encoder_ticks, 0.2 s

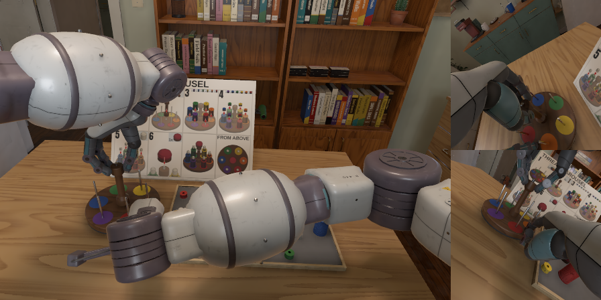R joints 118 -4 -95 100 29 -99 102, 672 313 8, 29 2 -96, 96 -1 29, 0, tips 44 96 117, 40 136 150, 8 50 80. L joints 150 46 -117 93 79 -106 132, 796 387 134, 0 1 -100, 4 -100 -1, 21, tips 22 -38 152, 33 -79 154, 9 -80 153. Torso joints 280. Camera 181 204 530, 86 -10 -50, -10 -99 3
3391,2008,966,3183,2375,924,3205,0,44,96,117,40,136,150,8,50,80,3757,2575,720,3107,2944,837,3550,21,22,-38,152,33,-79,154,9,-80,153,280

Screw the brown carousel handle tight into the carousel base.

3387,2007,969,3174,2390,928,3196,0,44,96,117,39,128,153,8,49,80,3772,2659,728,3211,2821,985,3284,6,23,-52,148,32,-73,153,9,-74,151,280
